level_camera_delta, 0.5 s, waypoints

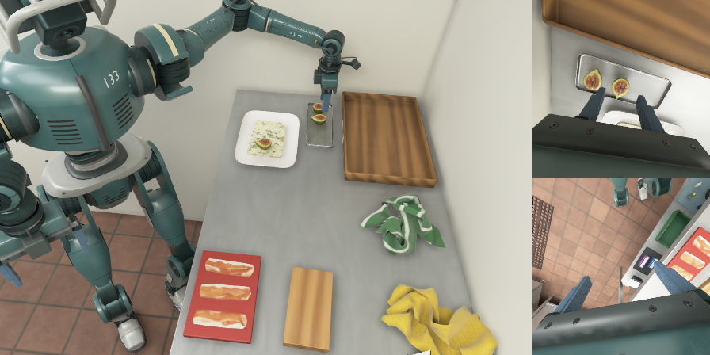R -373 659 401, 0 100 0, 80 0 59, 110. L 214 809 1111, 0 100 -1, -3 -1 -100, 54. Base. Camera 902, 2 73 69, 100 -3 0

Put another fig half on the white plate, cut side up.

R500500500 L496553500500506500500 B500500500
